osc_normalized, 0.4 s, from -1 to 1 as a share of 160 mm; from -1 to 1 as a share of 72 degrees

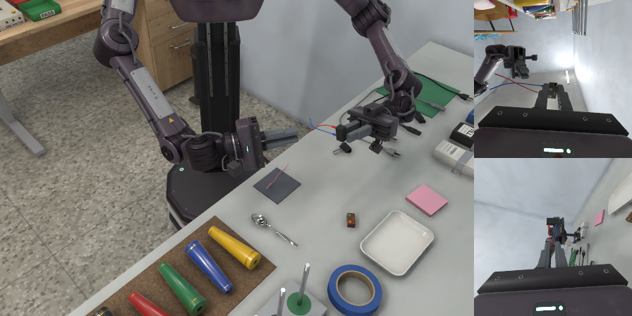R 573 145 225, -7 99 12, 29 14 -95, 8. L 590 264 233, 55 -82 15, 79 57 23, 17. Camera 1262 -36 850, -71 6 -70, 8 100 0

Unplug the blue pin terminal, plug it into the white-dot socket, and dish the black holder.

[-0.005, -0.022, -0.003, -0.001, -0.003, 0.000, 0.84, 0.138, 0.184, -0.139, 0.005, 0.233, 0.197, 0.99]
